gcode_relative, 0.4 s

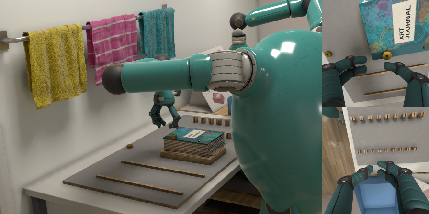R 457 -265 225, 0 1 -100, 94 34 0, 8, tips 0 -13 145, 12 13 147, -12 12 146. L 421 160 123, -1 1 -100, -100 -9 1, 34, tips 0 26 129, 12 -25 131, -12 -25 131. Base. Camera -927 1153 655, 78 -57 -26, -60 -80 -7

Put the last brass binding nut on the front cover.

T1 G91 G1 X0.0 Y0.0 Z0.0 A0.0 B0.0 C0.0 S8.7
T2 G91 G1 X32.8 Y8.1 Z-12.7 A-0.2 B-0.5 C38.9 S33.3
